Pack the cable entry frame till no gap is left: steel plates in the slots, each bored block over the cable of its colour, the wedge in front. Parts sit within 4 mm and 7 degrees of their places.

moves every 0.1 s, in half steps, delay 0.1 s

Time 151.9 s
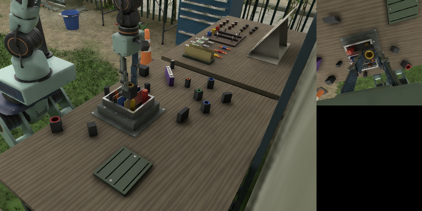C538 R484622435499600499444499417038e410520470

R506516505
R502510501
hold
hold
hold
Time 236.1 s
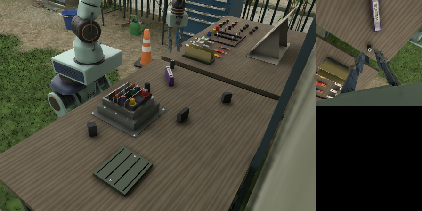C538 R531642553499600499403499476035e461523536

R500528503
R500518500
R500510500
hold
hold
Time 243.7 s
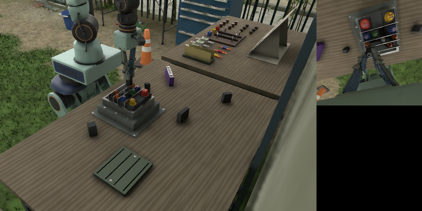C538 R480632467499600500444499417018e419515510

R500510500
R500512500
R500510500
R500510500
R500510500
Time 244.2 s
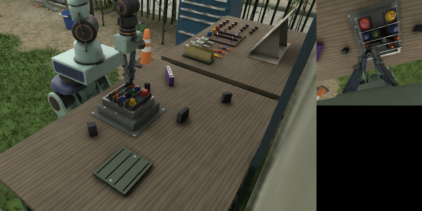C538 R480635467499600500444499417018e422514510

R500510500
R500510500
R500510500
R500508500
R500504500500500500510
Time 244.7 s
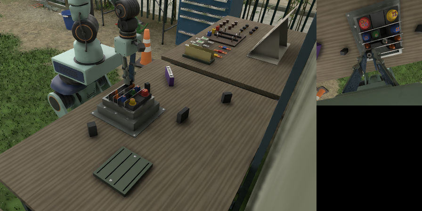C538 R480638467499600500444499417018e425514510

R500502500500500500507
hold
hold
hold
hold
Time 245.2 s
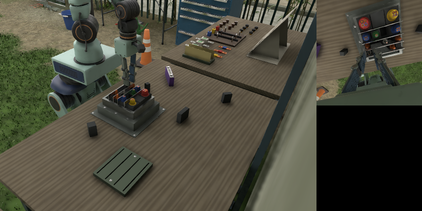C538 R480638467499600500444499417026e425514510

R502488501
R502476501
R505470507
R514472517500504500509
R532478540500510500500
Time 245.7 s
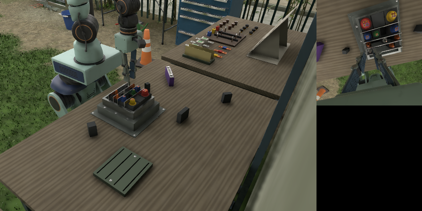C538 R481633468500600500443499418026e421514510

R546488560500514500500
R556500573500518500500
R558514577501520498500
R550534565501522498500
R537550549501522498500
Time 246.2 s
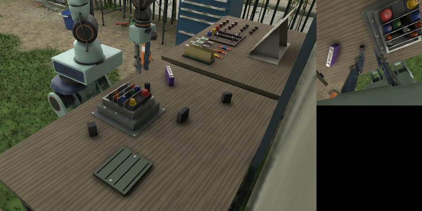C538 R495635487499600499430499429035e427514512

R522554529501520498500
R510550513501516498500
R505538504501510498500
R502528501501504498500
R500518500501502498500
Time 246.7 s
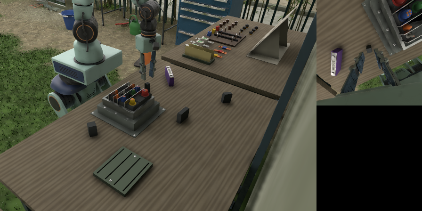C538 R498646491500600499422499438035e439515514

R498508499
hold
R500500500
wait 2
R500508500
R501518498
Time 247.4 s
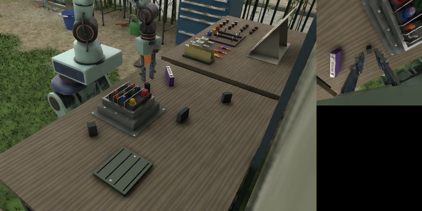C538 R498647491500600500421500438035e441515514

R501526498
R500528500
R498524499
R500518500
R500512500
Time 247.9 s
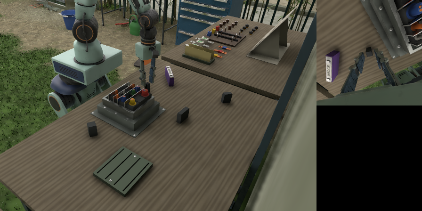C538 R498654491500600500421500438035e446516515

hold
R500502500
R500500500500500500465
hold
R500500500
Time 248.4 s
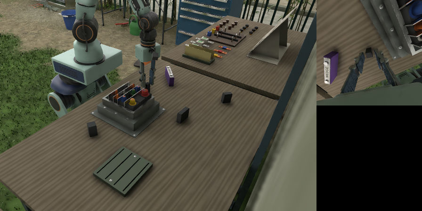C538 R498655491500600500421500438032e448516515

hold
hold
hold
hold
hold
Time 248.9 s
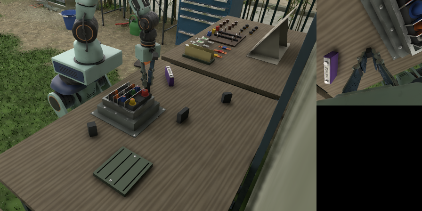C538 R498655491500600500421500438018e448516515

R500490500
R500476500
R500454500
R500434497500498500500
R498416496500496500500
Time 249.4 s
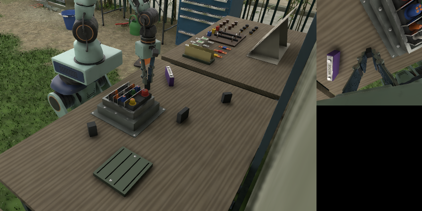C538 R498648491500600500421500438018e438515514

R499402492500494500500
R500402487502490501500e433500483
R501412480500488503500e452502483
R503436471500488503500
R501458459499488502500
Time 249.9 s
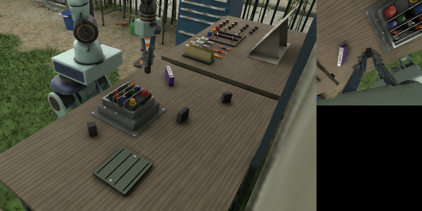C538 R498623487500600500427500432018e422514510

R492480441500486500500
R479496425500486500500
R460502417500488500500
R446502418497488500500
R437500420497486500500
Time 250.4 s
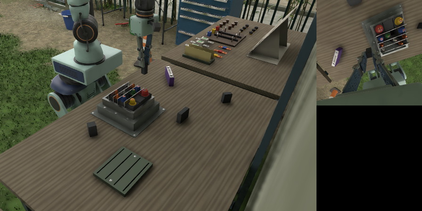C538 R492620469500600501435501424018e422514510

R432502422499488502500
R436504427499490502500
R444510437499492502500
R458518454
R475526471497498500500
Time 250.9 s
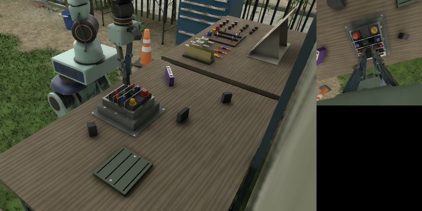C538 R475621449500600501443501418018e423514509

R489528485
R497524495
R500516500
R502508501
hold
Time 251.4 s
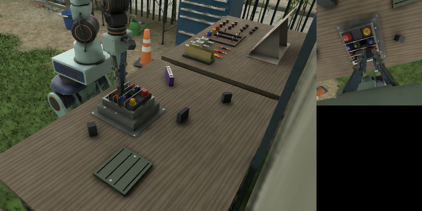C538 R473627447500600499444500417018e427514509

R500502500
hold
R500500500
hold
R500502500
R499508502
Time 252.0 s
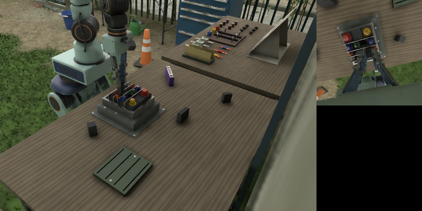C538 R473628447500600499444500417018e428514509

R499510502
R500510500
R500510500
R502512501
R500512500
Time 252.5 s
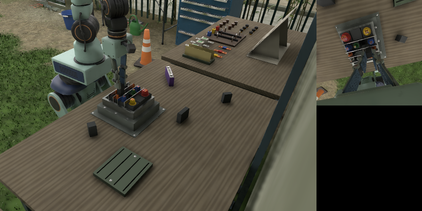C538 R473630447500600499444500417018e430514509

R500510500
R500510500
R500512500
R500512500
R500510500
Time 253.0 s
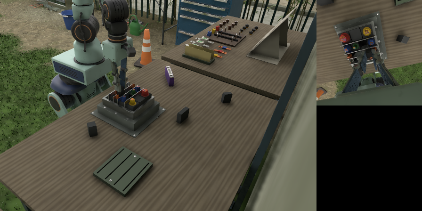C538 R473633447500600499444500417018e433514509

R500510500
R500510500
R500510500
R500508500500500500510
R500504500500500500507
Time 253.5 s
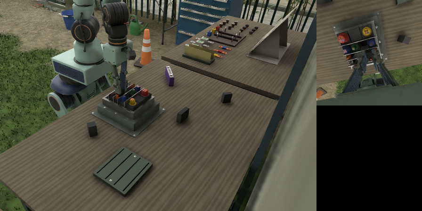C538 R473636447500600499444500417019e437515509

hold
hold
hold
hold
R500490500
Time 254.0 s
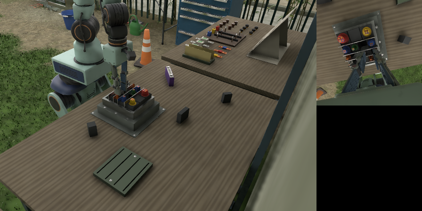C538 R473636447500600499444500417025e437515509

R497478495500500500519
R484476479500506500500
R470482461500512500500
R454490440502522501500
R441496424502528501500e575512482
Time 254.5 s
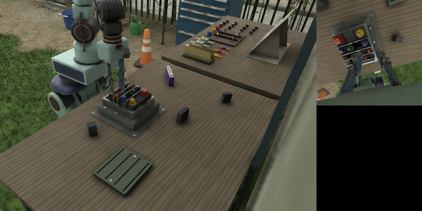C538 R467632439500600500436500423044e438515508

R436504415500532500500e587520469
R438510416498534499500e580526452
R443528425499534502500
R454544440499534502500
R471550460499530502500
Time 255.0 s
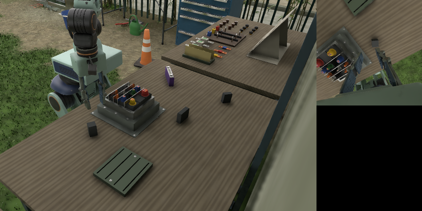C538 R451637419500600501416500446044e459523494

R484548479499524502500
R494540492497514500500
R498528499498506499500
R500516500
R502510501
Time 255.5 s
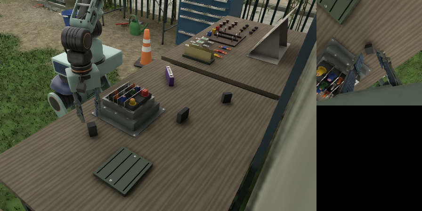C538 R449647416500600500410501457044e463527487

hold
hold
hold
R500508500
R498516499499502502500
R498524499
